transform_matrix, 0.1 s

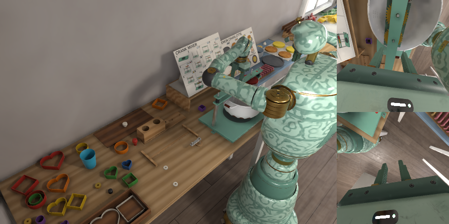R 256 -420 1118, 0 2 -100, 70 -71 -2, 31. L 393 2 1109, 1 1 -100, -100 8 -1, 49. Base. Camera -273 1162 1943, 56 -52 -65, -68 -73 0
right matrix: 0.709 0.705 -0.005 0.256 0.705 -0.709 0.017 -0.420 0.009 -0.016 -1.000 1.118; gripper: 0.031
left matrix: -0.076 -0.997 0.006 0.393 -0.997 0.077 0.008 0.002 -0.009 -0.006 -1.000 1.109; gripper: 0.049
base: 0.000 0.000 0.000

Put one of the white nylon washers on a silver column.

right matrix: 0.709 0.705 -0.005 0.256 0.705 -0.709 0.016 -0.420 0.008 -0.015 -1.000 1.118
left matrix: -0.130 -0.992 0.000 0.390 -0.991 0.130 0.014 0.057 -0.014 0.002 -1.000 1.112
